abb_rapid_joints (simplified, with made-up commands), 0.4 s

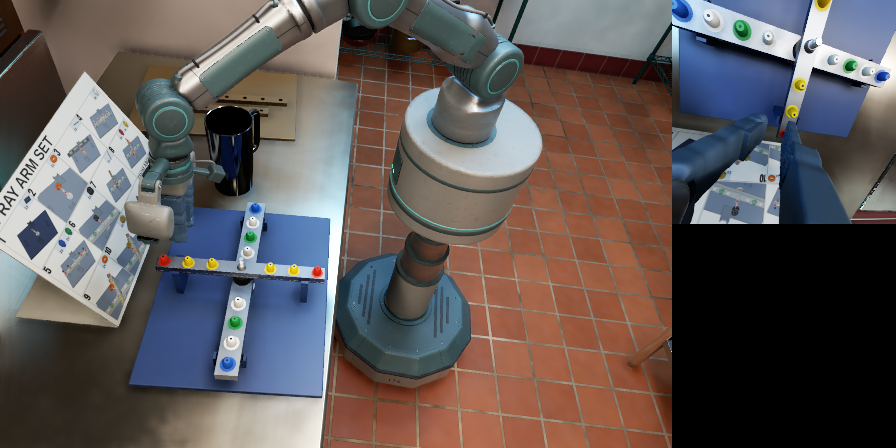R joints -40 52 66 10 57 31, 564 490 1045, -1 18 -98, -7 98 18, 22. Torso joints 280. Base. Camera 262 1022 1777, 3 -65 -76, -98 -15 10
MoveAbsJ [-39.7,51.5,65.7,9.7,56.9,30.6], v10, fine, tool0;
g_MoveTo 22.3;
Set_torso [280.2];
Set_base [0.0,0.0,0.0];

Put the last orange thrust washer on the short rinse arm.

MoveAbsJ [-32.1,49.6,67.8,8.3,55.9,30.9], v300, fine, tool0;
Set_base [-0.1,-0.1,0.0];
